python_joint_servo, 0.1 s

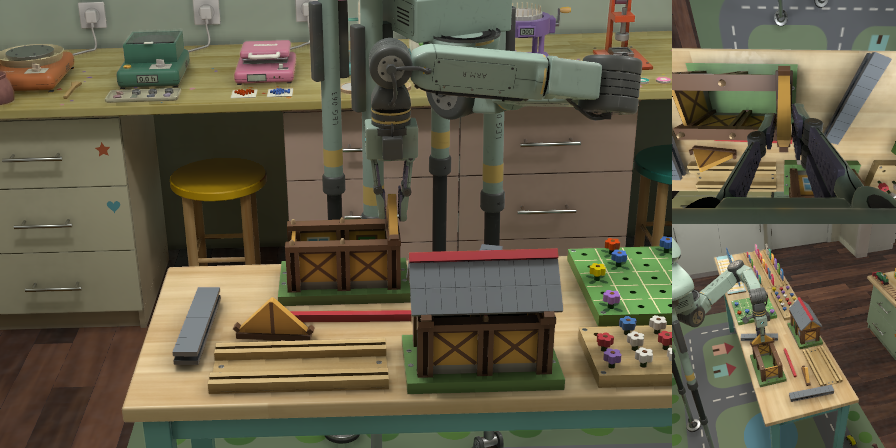R joints -19 101 72 128 71 97 89, 468 -261 146, 2 -1 -100, 36 93 0, 21. Torso joints 585. Base. Camera 1911 -908 831, -85 32 -41, 37 93 -3
arm.servo_j([-0.330, 1.770, 1.250, 2.237, 1.233, 1.693, 1.552])
arm.gripper.move(0.021)
torso.move(0.585)
base.move(0.000, 0.000, 0.000)

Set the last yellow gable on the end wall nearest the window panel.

arm.servo_j([-0.329, 1.770, 1.250, 2.236, 1.232, 1.694, 1.553])
arm.gripper.move(0.028)
